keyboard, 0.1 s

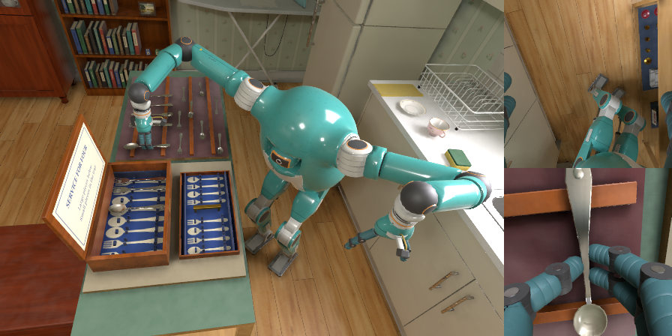R -330 878 903, 2 100 -7, 11 -7 -99, 2, tips 0 -12 145, 12 7 146, -12 7 146. L 412 729 407, 1 100 1, -99 1 12, 126, tips 0 75 145, 12 -74 147, -12 -74 147. Base. Camera 914, 7 73 68, 100 -10 0

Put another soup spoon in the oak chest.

R> r19 s4 x2
